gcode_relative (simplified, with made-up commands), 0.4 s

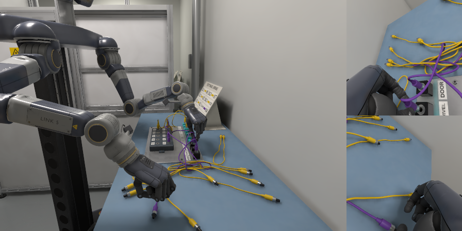R 550 -359 51, 1 0 -100, 98 20 1, 10, tips 17 29 107, 18 65 108, 6 43 74, -10 40 66, -21 39 60. L 599 27 84, 5 4 -100, -75 67 -1, 1, tips 15 -36 124, 16 -59 126, 7 -45 62, -10 -43 56, -22 -42 50. Base. Camera 715 -768 405, -25 93 -26, 97 26 -1

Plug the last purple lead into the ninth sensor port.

T1 G91 G1 X0.0 Y0.0 Z0.0 A0.0 B0.0 C0.0 S10.0
T2 G91 G1 X0.2 Y2.5 Z-0.8 A-5.9 B2.4 C-0.2 S0.0
